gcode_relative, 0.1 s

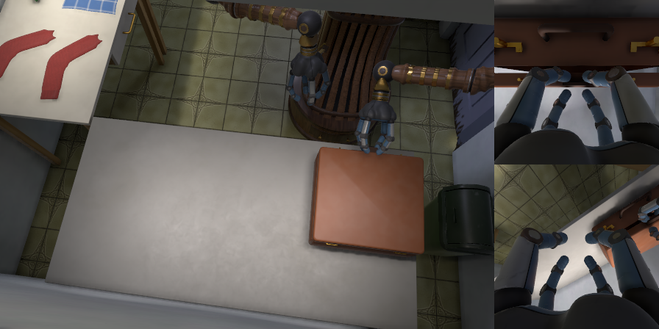R 520 -249 199, 42 14 -90, 87 22 44, 55, tips 0 -37 179, 37 0 179, 0 37 179, -38 0 179. L 685 12 145, 87 1 -50, -36 71 -61, 40, tips 0 30 179, 29 0 179, 0 -30 179, -30 0 179. Base. Camera 1275 -350 1477, -33 -7 -94, -14 99 -2

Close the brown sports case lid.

T1 G91 G1 X0.0 Y0.0 Z0.0 A0.0 B0.0 C0.0 S55.6
T2 G91 G1 X-0.1 Y0.2 Z-2.6 A0.0 B-0.3 C0.0 S38.4
